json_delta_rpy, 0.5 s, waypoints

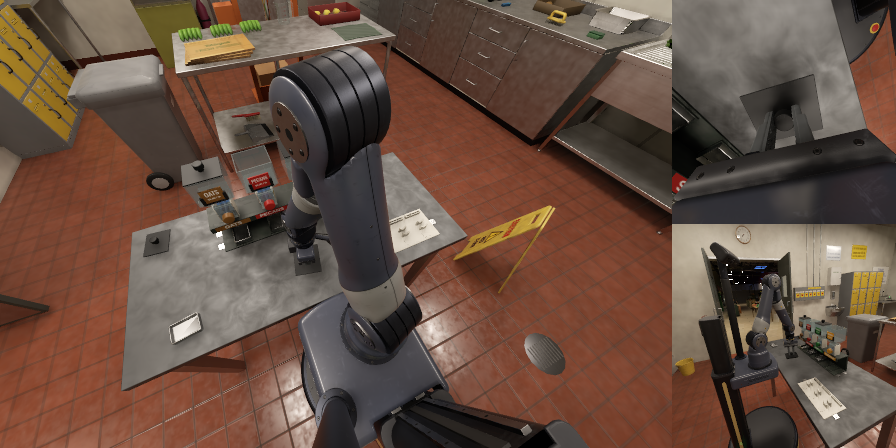R 331 86 89, 3 1 -100, -98 22 -3, 25. Base. Head -24 56. Camera 6 126 751, 51 -22 -83, -40 -92 0

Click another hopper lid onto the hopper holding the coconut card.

{"arm": {"position": {"x": 51.2, "y": -61.1, "z": 147.1}, "rotation": {"roll": -1.2, "pitch": 3.7, "yaw": -35.0}, "grip": 0.15}, "base": {"forward": 0.1, "left": 0.0, "turn_left": 0.0}}
